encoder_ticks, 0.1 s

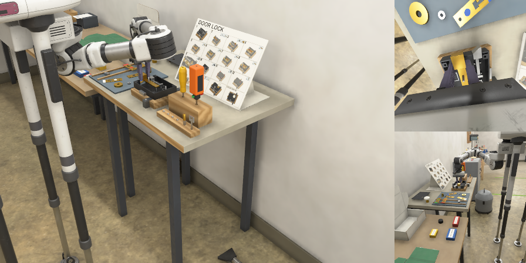R joints 57 102 -88 133 -79 83 -15, 585 62 959, -1 0 -100, 100 1 -1, 25. Torso joints 661. Base. Camera -283 -1424 1691, 53 68 -51, 79 -62 0
2696,3208,1046,3557,1144,2997,1873,25,661,0,0,2048

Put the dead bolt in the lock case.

2695,3207,1041,3557,1140,2995,1869,0,661,0,0,2048
